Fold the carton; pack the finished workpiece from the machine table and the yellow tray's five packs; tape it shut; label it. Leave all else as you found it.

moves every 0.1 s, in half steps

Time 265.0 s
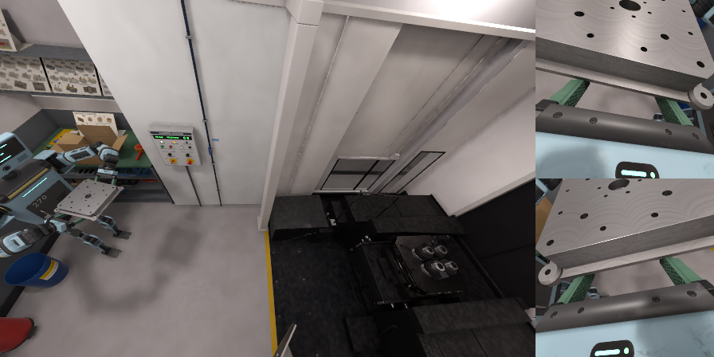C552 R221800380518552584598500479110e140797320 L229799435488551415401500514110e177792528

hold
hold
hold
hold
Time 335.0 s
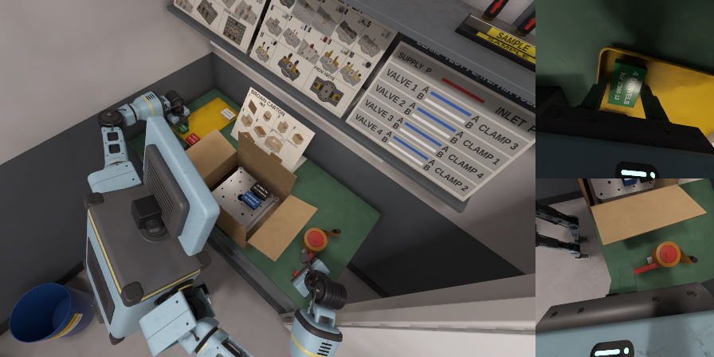C560 R549729294480584551573478565000e528715203 L412793488502600498566500575057e358726434

hold
hold
hold
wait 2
L498456500
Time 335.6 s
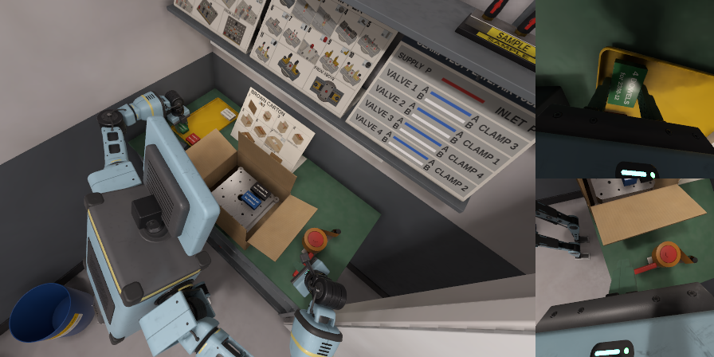C560 R549729294480584551573478565000e528715203 L412793488502600498566500575044e358726434

L494412499
L493394495
L494400491500498500500
L503408483
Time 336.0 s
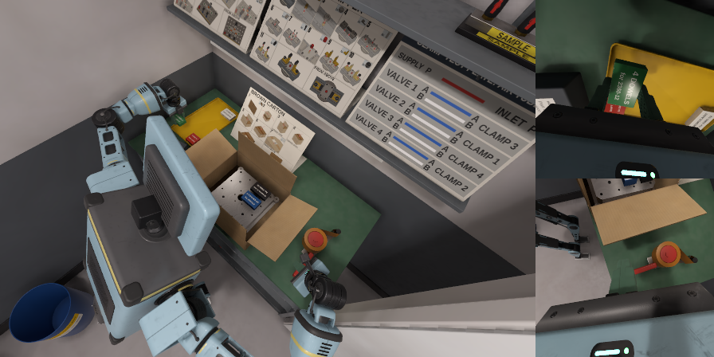C560 R549729294480584551573478565000e528715203 L411775487502600498566500575044e355723433

L512416474
L527430459498500500500
L543442446
L556454435
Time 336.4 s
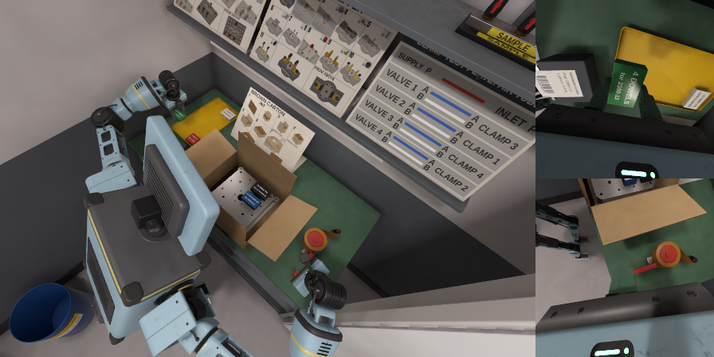C560 R549729294480584551573478565000e528715203 L416757479502600498566500575044e356721434

L562460428
L564462426
L564462424
L562464424500498498500e531486513
